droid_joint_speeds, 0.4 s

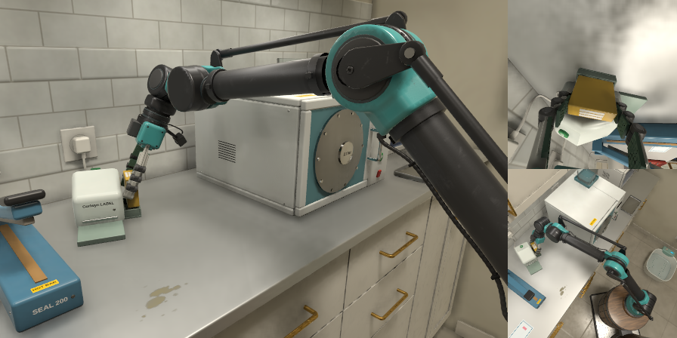R joints -48 45 98 23 80 -68, 710 658 967, -16 39 -91, -92 -40 0, 69. Camera -101 358 1274, 95 0 -31, 1 -100 2

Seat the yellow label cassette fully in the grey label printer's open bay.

[0.00, 0.03, 0.11, 0.00, 0.00, 0.00, 0.53]
